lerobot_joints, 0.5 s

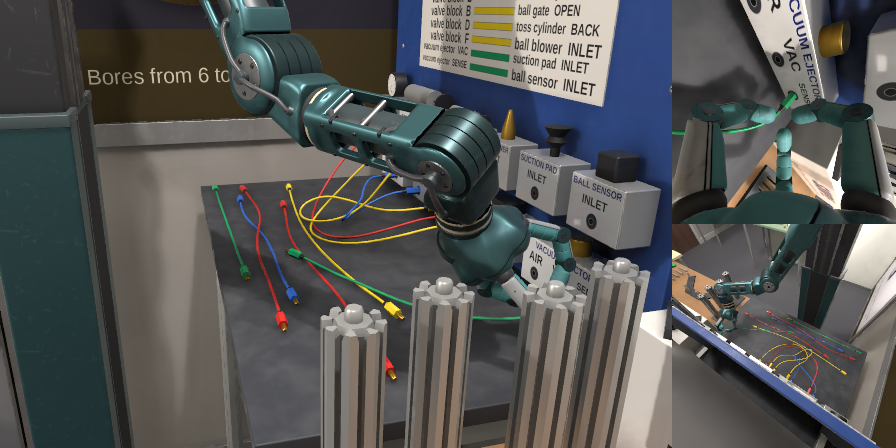R joints 60 28 59 32 -97 -16, 458 -357 63, 75 -11 -65, 33 -79 52, 23, tips 0 -20 136, 16 9 136, -18 10 136. Torso joints 752. Base. Camera 54 -895 375, 25 91 -34, 97 -26 1
{"j1.pos": 59.5, "j2.pos": 27.5, "j3.pos": 58.8, "j4.pos": 32.1, "j5.pos": -96.9, "j6.pos": -15.8, "grip.pos": 15, "thumb_x.pos": 0.0, "thumb_y.pos": -19.8, "thumb_z.pos": 136.4, "index_x.pos": 16.2, "index_y.pos": 9.4, "index_z.pos": 136.4, "middle_x.pos": -17.6, "middle_y.pos": 10.2, "middle_z.pos": 136.4, "t1.pos": 752.3, "forward.pos": 0.0, "left.pos": 0.0, "turn_left.pos": 0.0}

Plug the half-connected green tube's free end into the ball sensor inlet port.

{"j1.pos": 59.9, "j2.pos": 27.0, "j3.pos": 60.3, "j4.pos": 32.2, "j5.pos": -98.0, "j6.pos": -15.7, "grip.pos": 15, "thumb_x.pos": 0.0, "thumb_y.pos": -19.4, "thumb_z.pos": 136.3, "index_x.pos": 16.1, "index_y.pos": 9.4, "index_z.pos": 136.9, "middle_x.pos": -16.6, "middle_y.pos": 10.0, "middle_z.pos": 136.9, "t1.pos": 752.3, "forward.pos": -0.1, "left.pos": 0.0, "turn_left.pos": 0.0}
